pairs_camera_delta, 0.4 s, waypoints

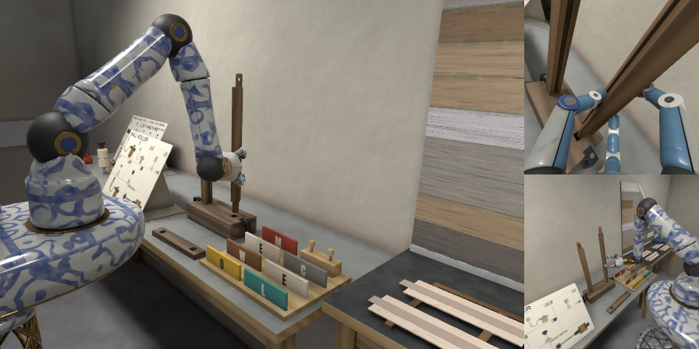R -86 -27 1215, 17 -4 98, 98 7 -17, 46, tips 0 -17 148, 31 22 148, -31 23 147. Base. Camera 497, 2 -96 -27

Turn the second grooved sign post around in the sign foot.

position x=-2 y=-1 z=+1 rotation rx=-0.7 ry=+24.4 rz=+6.6 grip=-15 thumb thumb_x=+0 thumb_y=+16 thumb_z=-7 index index_x=-3 index_y=-16 index_z=-3 middle middle_x=+6 middle_y=-17 middle_z=-3 | base forward=+0 left=+0 turn_left=+0.0
